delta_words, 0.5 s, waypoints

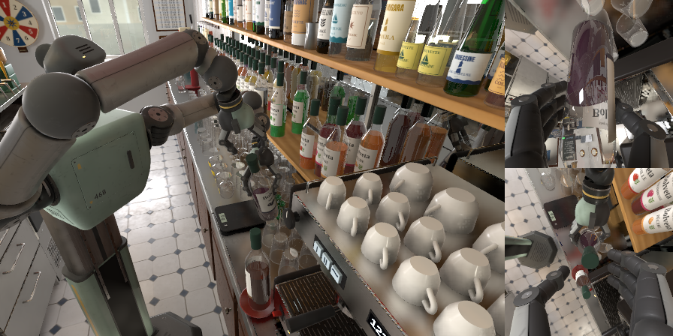R -15 364 718, 24 93 28, 97 -25 1, 58, tips 0 -39 145, 23 36 146, 0 37 146, -23 36 146. L 34 559 776, 4 79 -61, 96 -19 -19, 62, tips 0 41 144, 23 -38 146, 0 -38 146, -23 -38 146. Camera 850, 0 52 86, 100 0 0

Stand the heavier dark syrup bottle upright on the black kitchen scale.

R right 8 down 33 away 5 tipaway 2 cw 5 tipleft 1 open 1t500500500i500501500m500501500r500501500 L up 3 near 1 tipaway 0 close 15t500466490i500521496m500521496r500521496
